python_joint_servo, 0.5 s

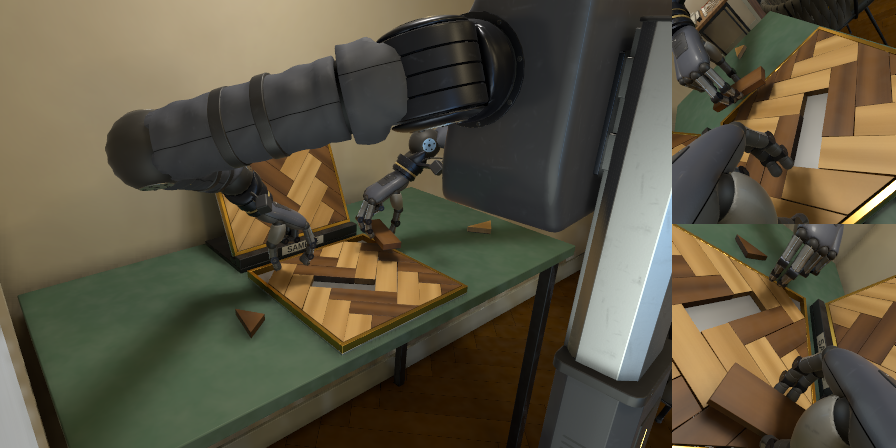R joints 45 53 -73 109 67 -44 -14, 445 -138 874, 0 0 -100, 43 90 0, 39, tips 15 19 124, 24 74 125, 6 74 125, -10 42 56, -22 42 51. L joints 70 42 -99 91 111 -49 -70, 461 116 875, 0 0 -100, 22 98 0, 45, tips 15 -17 124, 24 -76 125, 7 -77 125, -10 -40 66, -22 -39 59. Torso joints 779. Base. Camera -254 657 1339, 67 -63 -39, -68 -73 1
right.servo_j([0.789, 0.925, -1.275, 1.909, 1.168, -0.767, -0.238])
right.gripper.move(0.039)
right.move_thumb(0.015, 0.019, 0.124)
right.move_index(0.024, 0.074, 0.125)
right.move_middle(0.006, 0.074, 0.125)
right.move_ring(-0.010, 0.042, 0.056)
right.move_little(-0.022, 0.042, 0.051)
left.servo_j([1.225, 0.740, -1.729, 1.593, 1.944, -0.851, -1.222])
left.gripper.move(0.045)
left.move_thumb(0.015, -0.017, 0.124)
left.move_index(0.024, -0.076, 0.125)
left.move_middle(0.007, -0.077, 0.125)
left.move_ring(-0.010, -0.040, 0.066)
left.move_little(-0.022, -0.039, 0.059)
torso.move(0.779)
base.move(0.000, 0.000, 0.000)

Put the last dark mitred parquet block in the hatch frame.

right.servo_j([0.921, 0.617, -1.373, 1.731, 1.504, -1.005, -0.879])
right.gripper.move(0.024)
right.move_thumb(0.016, 0.034, 0.121)
right.move_index(0.023, 0.067, 0.124)
right.move_middle(0.006, 0.066, 0.123)
right.move_ring(-0.011, 0.042, 0.056)
left.servo_j([1.173, 0.931, -1.728, 1.632, 2.003, -0.891, -1.426])
left.move_thumb(0.015, -0.016, 0.124)
left.move_middle(0.007, -0.076, 0.125)
left.move_little(-0.021, -0.039, 0.059)
